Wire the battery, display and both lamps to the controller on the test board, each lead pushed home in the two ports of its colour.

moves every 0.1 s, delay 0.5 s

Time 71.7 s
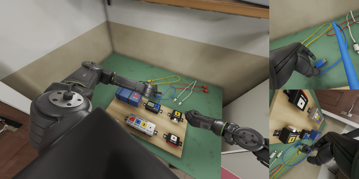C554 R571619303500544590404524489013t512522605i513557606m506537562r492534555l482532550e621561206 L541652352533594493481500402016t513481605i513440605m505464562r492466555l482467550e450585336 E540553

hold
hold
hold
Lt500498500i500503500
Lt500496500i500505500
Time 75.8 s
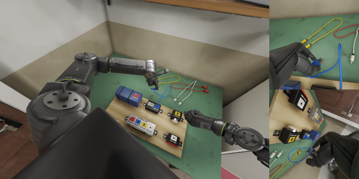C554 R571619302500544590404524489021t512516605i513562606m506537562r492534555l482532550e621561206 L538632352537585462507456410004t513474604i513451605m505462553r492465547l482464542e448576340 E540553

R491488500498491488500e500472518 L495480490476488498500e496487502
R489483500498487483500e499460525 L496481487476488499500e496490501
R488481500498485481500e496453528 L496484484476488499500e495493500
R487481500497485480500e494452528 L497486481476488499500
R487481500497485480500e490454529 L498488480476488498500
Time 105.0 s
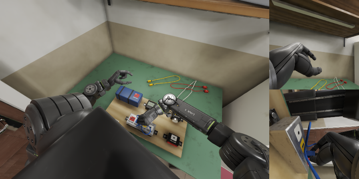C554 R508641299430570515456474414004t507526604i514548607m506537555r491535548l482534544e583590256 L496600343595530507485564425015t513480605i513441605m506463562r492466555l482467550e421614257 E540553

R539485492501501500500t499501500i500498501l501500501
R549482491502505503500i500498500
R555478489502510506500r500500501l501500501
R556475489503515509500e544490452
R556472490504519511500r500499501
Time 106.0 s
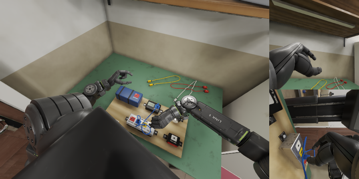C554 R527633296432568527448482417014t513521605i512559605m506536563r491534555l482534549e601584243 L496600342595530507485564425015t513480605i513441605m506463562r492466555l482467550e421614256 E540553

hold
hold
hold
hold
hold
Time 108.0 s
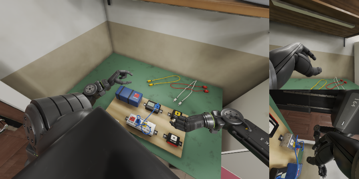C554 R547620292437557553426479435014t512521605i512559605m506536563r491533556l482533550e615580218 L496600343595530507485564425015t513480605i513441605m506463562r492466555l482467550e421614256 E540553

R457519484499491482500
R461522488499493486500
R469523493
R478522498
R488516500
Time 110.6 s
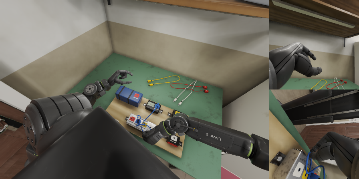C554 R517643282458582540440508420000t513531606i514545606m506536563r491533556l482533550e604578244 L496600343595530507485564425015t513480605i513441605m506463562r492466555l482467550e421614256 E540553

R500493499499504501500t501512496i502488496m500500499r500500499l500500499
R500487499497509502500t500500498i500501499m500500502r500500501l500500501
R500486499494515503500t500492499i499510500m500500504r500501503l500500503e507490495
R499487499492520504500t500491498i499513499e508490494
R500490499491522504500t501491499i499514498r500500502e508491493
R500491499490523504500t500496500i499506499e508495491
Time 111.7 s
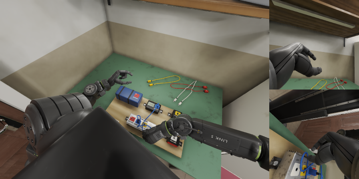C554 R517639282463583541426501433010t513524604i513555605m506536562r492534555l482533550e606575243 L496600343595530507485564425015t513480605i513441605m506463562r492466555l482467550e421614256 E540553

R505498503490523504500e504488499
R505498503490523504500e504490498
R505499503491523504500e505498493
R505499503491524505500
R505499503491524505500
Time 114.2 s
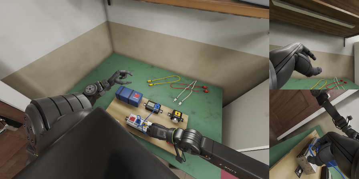C554 R524642284483593532405476521010t513523604i513555605m506536563r492533556l482533550e610586224 L496600343595530507485564425015t513480605i513441605m506463562r492466555l482467550e421614256 E540553

Rt500504500i501494500
Rt500504500i501494500
Ri501494500
Rt500504500i501494500
Rt500504500i501494499
Rt500504500i501494498
Rt500505500i501493498
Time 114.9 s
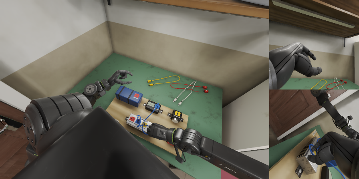C554 R524642284483593532405476521005t513526604i513551606m506536563r492533556l482533550e610586224 L496600343595530507485564425015t513480605i513441605m506463562r492466555l482467550e421614256 E540553

Rt500506500
Rt500507499i500494498
Rt500505499i500496499
Rt501510497i501491497m500500499r500500499l500500499
Rt501514495i502486495m500500497r500500497l500500498
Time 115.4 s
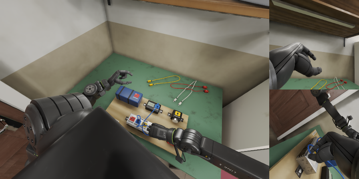C554 R524642284483593532405476521000t513530605i514544606m506536563r492533556l482533550e610586224 L496600343595530507485564425015t513480605i513441605m506463562r492466555l482467550e421614256 E540553

Rt502516494i503484493l501500498
Ri503484494m500500497l501500498
Rm500500497r500500498l501500498
Rr500500498
Rm500500497r500500498l500500498
Rr500500498l500500498
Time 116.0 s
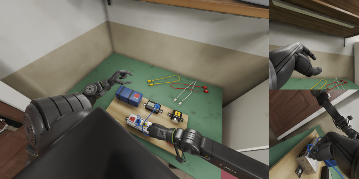C554 R524642284483593532405476521000t512532605i514545606m506537561r492533555l482533549e610586224 L496600343595530507485564425015t513480605i513441605m506463562r492466555l482467550e421614256 E540553

Rm500500497r500500498
Rr500500498l500501498
Rm500500498r500501498
Rm500501498
Rl500501499
Rr500501499
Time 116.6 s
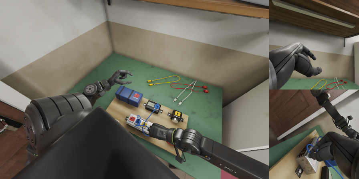C554 R524642284483593532405476521000t512532605i514544606m506537556r492533550l482533545e610586224 L496600343595530507485564425015t513480605i513441605m506463562r492466555l482467550e421614256 E540553

hold
R504495502500499500500l500501499
R511487508500496500500r499501499
R522483518500492500500
R531485530500489500500
R537493539500487500500r500501500
R537502543501486500500
R531511538501486501500
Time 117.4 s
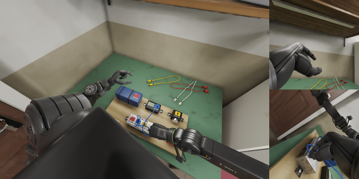C554 R524642284483593531405476521000t512532605i514544606m506538553r492535547l482535543e610586225 L496600343595530507485564425015t513480605i513441605m506463562r492466555l482467550e421614256 E540553

R523521529501487501500
R515527519501489501500
R509528512500492501500
R505522506500494500500
R502513503
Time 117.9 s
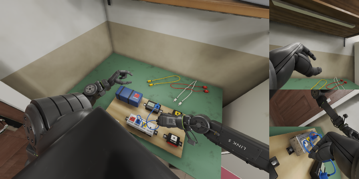C554 R536639297479594528403477506000t513532605i514543606m506538553r491536547l482535542e612577231 L496600343595530507485564425015t513480605i513441605m506463562r492466555l482467550e421614256 E540553

hold
R500502499
hold
hold
hold
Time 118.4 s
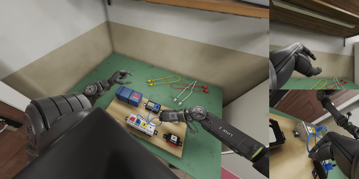C554 R541648304474593525403475493000t513532605i514543606m506538553r491536547l482535542e606586235 L496600342595530507485564425015t513480605i513441605m506463562r492466555l482467550e421614256 E540553

R500500506499500496500
R501501513497500493500
R501501517496500491500
R501501516496500491500
R501500510497500494500
hold
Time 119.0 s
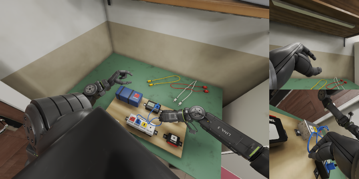C554 R541649304475593525403476492000t513532605i514543606m506538553r491536547l482535542e605587235 L496600343595530507485564425015t513480605i513441605m506463562r492466555l482467550e421614256 E540553

R500499501
hold
hold
L510495502
Rt501508497i501493497m500500502r500500501l500500501 L521491506
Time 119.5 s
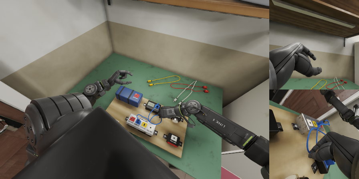C554 R542650309484597520401485493000t513532605i514543606m506538553r491536547l482535542e602584242 L496600342595530507485564425015t513480605i513441605m506463562r492466555l482467550e421614256 E540553

Rt500496499i499507500m500500505r500500503l500499502 L529488509
Rt500487499i498519501m500499509r500497506l501498506 L532487509
R500498499t500486499i498521500r500498507l501498504 L529488508
R500496499t500488500i499515499l500499502 L524490506
R499491497t500495500i500504499r500500502l500500501 L515493503
R499485496r500500501l500500501 L508496501
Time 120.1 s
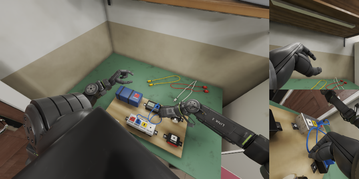C554 R542650309484597520401485493000t513532605i514543605m506538553r491536547l482535542e602583243 L498599343595530507485564425015t513480605i513441605m506463562r492466555l482467550e421614258 E540553

R501472494i500498500
R505460494500501500500l500500501
R508454494500504504500l500500501
R509454494500509508500l500500501
R510460495499514512500 L500499498
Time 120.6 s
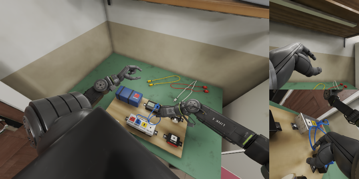C554 R542649309484597520401485493020t512517604i512563605m506537562r492534555l482533547e602583243 L508596347595530507485564425015t513480605i513441605m506463562r492466555l482467550e418613270 E540553

R510466496499517515500l501500501
R511471497500519517500
R512474498500520519500
R514476498500521519500
R516477499500521519500
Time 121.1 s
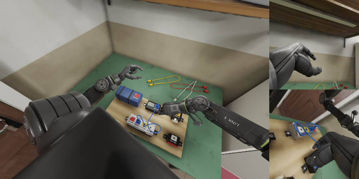C554 R544635308483596521402483497019t512517604i512561605m506537562r492534555l482533549e608575240 L509595347595530507485564425015t513480605i513441605m506463562r492466555l482467550e418612271 E540553

R517479499500521519500
R519480500500521519500
R520481501500521518500
R521482502500521518500
R522483502500521518500
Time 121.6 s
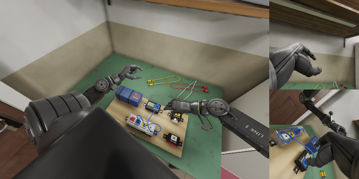C554 R547623307468591527410463520019t512517604i512561605m506537562r492534555l482533550e613576228 L509595347595530507485564425015t513480605i513441605m506463562r492466555l482467550e417612271 E540553

R522484502500521519500
R522485502500521519500
R522485503500521519500
R522485503500521518500
R522485503500521518500
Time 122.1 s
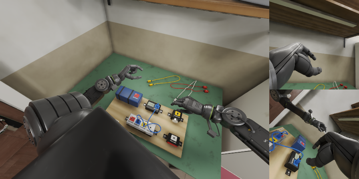C554 R554615308456582537430443543019t512517604i512561605m506537562r492534555l482533550e616580216 L509595347595530507485564425015t513480605i513441605m506463562r492466555l482467550e417612272 E540553

R522485502500521518500
R521484502500521518500
R521484502500522518500
R520484502500521518500
R520485502500521518500
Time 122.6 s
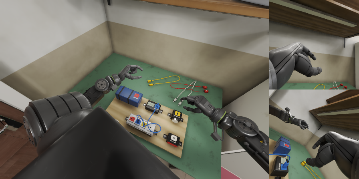C554 R562609310449570550460430559019t512517604i512561605m506537562r492534555l482533550e615585206 L509595347595530507485564425015t513480605i513441605m506463562r492466555l482467550e417612272 E540553

R520485502500521518500
R521484502500521518500
R520484503500522518500
R520484503501521518500
R519484503501521518500
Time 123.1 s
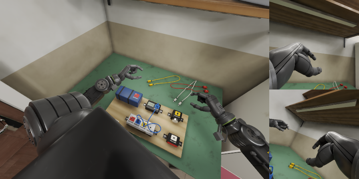C554 R571602312450559564496425566019t512517604i512561605m506537562r492534555l482533550e612590198 L509595347595530507485564425015t513480605i513441605m506463562r492466555l482467550e417612272 E540553

R519484503500521518500e489515501
R520484503500521518500e491512504
R519483503500521518500
R519483503500521518500
R519483503500522518500
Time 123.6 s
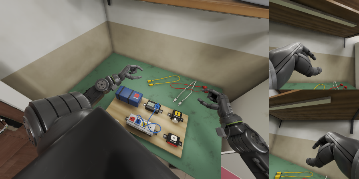C554 R579596314457548577532429562019t512517604i512561605m506537562r492534555l482533550e608596194 L509595347595530507485564425015t513480605i513441605m506463562r492466555l482467550e417612272 E540553

R518484503500521517500
R513488502500515513500
hold
hold
hold
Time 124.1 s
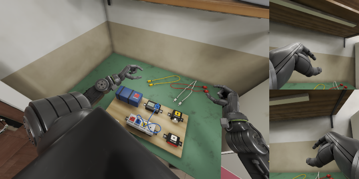C554 R587589315469539587564441549019t512517604i512561605m506537562r492534555l482533550e604601195 L509595347595530507485564425015t513480605i513441605m506463562r492466555l482467550e417612272 E540553

hold
hold
hold
hold
L500500500
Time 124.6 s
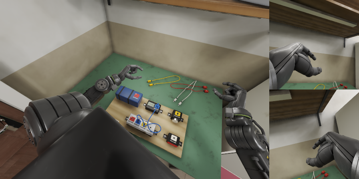C554 R593585316480535591580452536019t512517604i512561605m506537562r492534555l482533550e602604199 L509595347595530507485564425015t513480605i513441605m506463562r492466555l482467550e417612272 E540553

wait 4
L499499499 B500501503
B500502513
B499504527
B498506541
B498509554
B498511564
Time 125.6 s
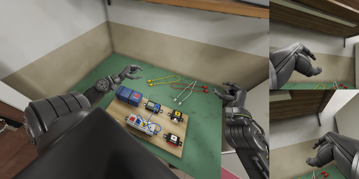C554 R593585317480535592580452536019t512517604i512561605m506537562r492534555l482533550e602604199 L509595347595530507485564425015t513480605i513441605m506463562r492466555l482467550e417613272 E540553

B497512572
B496512576
B497512578
B497512576
B497512572
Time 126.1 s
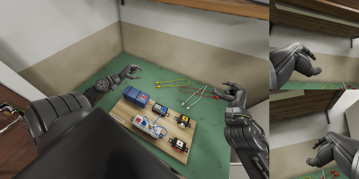C554 R592585317480535592580452536019t512517604i512561605m506537562r492534555l482533550e601604199 L509595347595530507485564425015t513480605i513441605m506463562r492466555l482467550e417612272 E540553

B497510565
B498509555
B498507542
B499505528
B500502514
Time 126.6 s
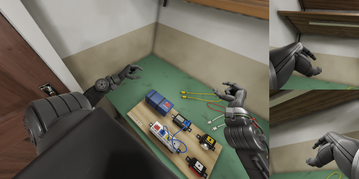C554 R593585317480535592580452536019t512517604i512561605m506537562r492534555l482533550e602604199 L509595347595530507485564425015t513480605i513441605m506463562r492466555l482467550e418613272 E540553

hold
hold
hold
hold
hold
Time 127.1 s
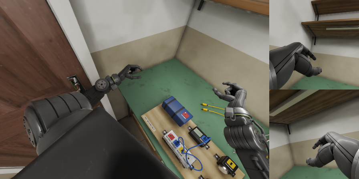C554 R593585317480535592580452536019t512517604i512561605m506537562r492534555l482533550e602604199 L509595347595530507485564425015t513480605i513441605m506463562r492466555l482467550e418613272 E540553

hold
hold
R500501499 L500501499
R500505499e500506500 L500505499e500506500
R499513499e500514500 L499513499e500514500
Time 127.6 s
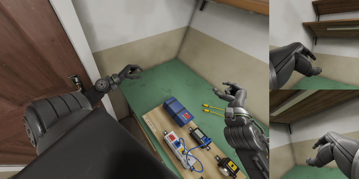C554 R593585317480535592580452536019t512517604i512561605m506537562r492534555l482533550e602604199 L509595347595530507485564425015t513480605i513441605m506463562r492466555l482467550e417613272 E540553

R499523499e499523500 L499523499e501523499
R499531499e498529499 L499531499e505531496
R500533499e498531499 L500533499e505533496
R500531499e499531499 L500531499e503532498
R500530499e499530500 L500530499e501530500
R500529499e499530500 L499530499e500529500
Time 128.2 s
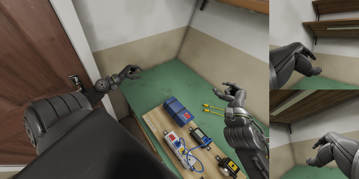C554 R593586317480535592580452536019t512517604i512561605m506537562r492534555l482533550e601605199 L509596347595530507485564425015t513480605i513441605m506463562r492466555l482467550e418613272 E540553

R500528499e500529500 L499529499e500529500
R500528499e500529500 L499528499e499529500
R500526499e502528501 L500526499e497527502
R499521499e504525502 L500521499e493523506
R499513499 L500513499e493515506
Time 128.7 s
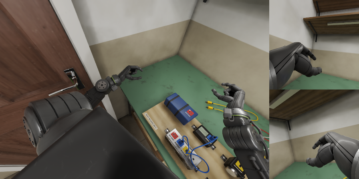C554 R593587317480535592580452536019t512517604i512561605m506537562r492534555l482533550e601605199 L509597347595530507485564425015t513480605i513441605m506463562r492466555l482467550e419614271 E540553

hold
hold
hold
hold
E492500
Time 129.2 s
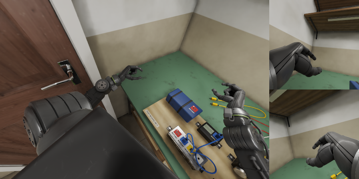C554 R593586317480535592580452536019t512517604i512561605m506537562r492534555l482533550e601605199 L509596347595530507485564425015t513480605i513441605m506463562r492466555l482467550e419613271 E540553

R500500499 E468500
E435500
E401500
E380500
E375500
E389500
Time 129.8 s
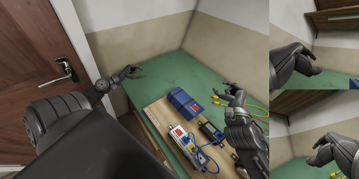C554 R592585317480535591580452536019t512517604i512561605m506537562r492534555l482533550e602604200 L508595347595530507486564425015t513480605i513441605m506463562r492466555l482467550e417612272 E540553

E420500
hold
hold
hold
hold
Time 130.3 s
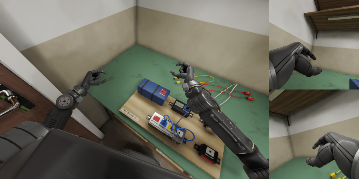C554 R544585349440535572555452568019t512517604i512561605m506537562r492534555l482533550e606604248 L456595338582530549521564426015t513480605i513441605m506463562r492466555l482467550e408612229 E513553

hold
hold
hold
R502503502495500494500 L504484500505501501500
R504506505490501489500 L508469502509502501500
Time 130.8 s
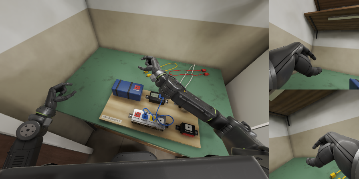C554 R510585356423535553534452581019t512517604i512561605m506537562r492534555l482533550e597604276 L428595321565530570540564435015t513480605i513441605m506463562r492466555l482467550e413612203 E497553

R506509509486501484500 L512456503513503501500
R508511510484500482500 L513452504515503501500
R508512511483498481500 L512456503514503501500
R509512511482497481500 L510463502512502501500
R509513512481495482500 L507475501
R509513512481494483500
R509514513481492485500
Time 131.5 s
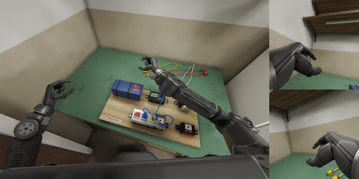C554 R511587357426545551531456584019t512517604i512561605m506537562r492534555l482533550e599600280 L430588322566526571539569439015t513480605i513441605m506463562r492466555l482467550e412613206 E497553

R510514513481491486500
R510516514481489488500e498472518
R511516515481487489500e496475517
R511518516481485492500
R512519517482483495500
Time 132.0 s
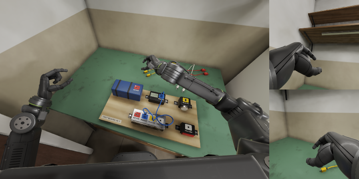C554 R514593361438569536520469593019t512517604i512561605m506537562r492534555l482533550e601588288 L433575323567517572537577448015t513480605i513441605m506463562r492466555l482467550e412616212 E497553

R513521518483481499500
R514522518486480503500
R514524518489480508500
R515525518493480512500
R515526518498482515500
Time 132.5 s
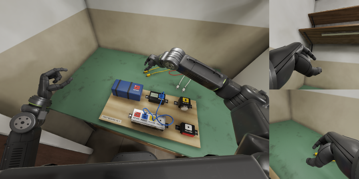C554 R518600366449585509503491600019t512517604i512561605m506537562r492534555l482533550e600578295 L433574323567516572537578449015t513480605i513441605m506463562r492466555l482467550e412616212 E497553

R514527517502484517500
R513529515505488517500
R512531513506492514500
R509531508505496509500
R506529504
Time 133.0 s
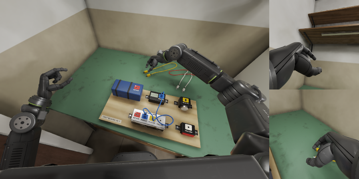C554 R523610373449582476474513596019t512517604i512561605m506537562r492534555l482533550e595578299 L433574323567516572537578448015t513480605i513441605m506463562r492466555l482467550e411615212 E497553

R503520501
hold
hold
hold
R500500499
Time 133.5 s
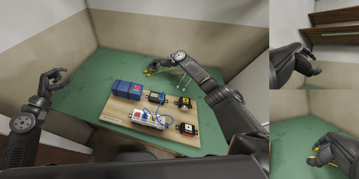C554 R528621378438572469457502590019t512517604i512561605m506537562r492534555l482533550e586586300 L433574323567516572537578448015t513480605i513441605m506463562r492466555l482467550e411615212 E497553

hold
R500500499t500503500i500497500
R499504501500499501500t500505500i500495500
R498509503i500495500
R497513504t500504500i500495500
R498515503500499501500t500504500i500495500
R499512501t500504500i501495500
